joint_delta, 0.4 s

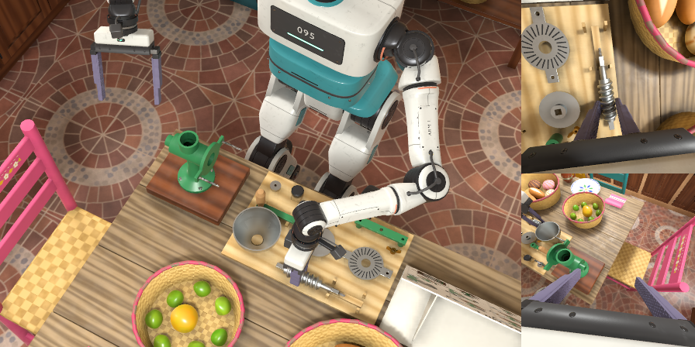R joints 63 61 -26 114 -94 102 18, 477 -293 279, 43 25 -87, 44 -90 -5, 128. L joints 60 37 -57 84 -120 96 135, 555 248 34, 12 2 -99, 98 12 12, 35. Torso joints 315. Base. Camera 1127 524 1664, -41 -27 -87, -55 84 -1

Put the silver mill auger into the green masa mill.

R499501501501501499500500 L514503505512510519496490 B500500500
